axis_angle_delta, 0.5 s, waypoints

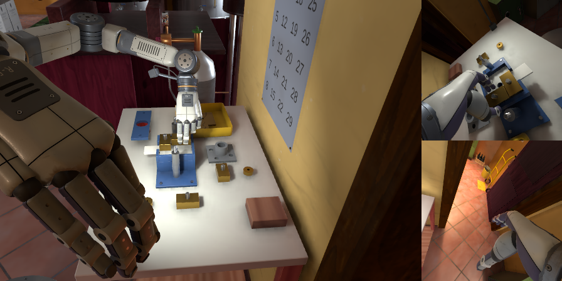R 624 -35 398, 0 0 -100, 100 0 0, 96, tips 15 -12 123, 21 106 124, 4 106 125, -13 107 122, -28 104 102. L 414 544 85, -10 10 -99, -47 87 14, 44, tips 15 -17 124, 23 -76 126, 7 -76 125, -10 -41 63, -21 -39 57. Base. Camera 785 -161 598, -30 77 -56, 92 38 3

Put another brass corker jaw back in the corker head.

right position: 0.0 0.0 0.0
left position: 2.0 -3.4 6.9; rotation: 0.01 -0.01 1.00 15.6; gripper: 6.9; thumb: 0.0 1.1 0.0; index: 0.1 -1.3 -0.1; middle: -0.1 -1.3 0.0; ring: 0.0 0.1 0.3; little: 0.0 0.0 0.1
base: 0.0 0.0 0.0
